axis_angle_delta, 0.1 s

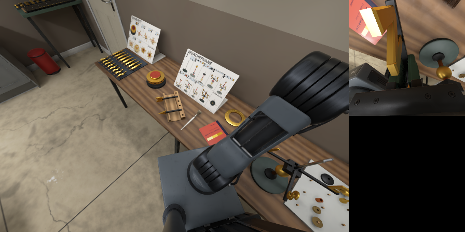R 199 -343 224, -5 12 -99, -35 -93 -9, 9. Base. Camera 8 151 786, 52 -12 -84, -22 -98 0

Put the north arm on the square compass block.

position: -5.3 -3.4 0.9; rotation: -0.25 -0.02 -0.97 14.2; gripper: 0.0
base: 0.0 0.0 0.0
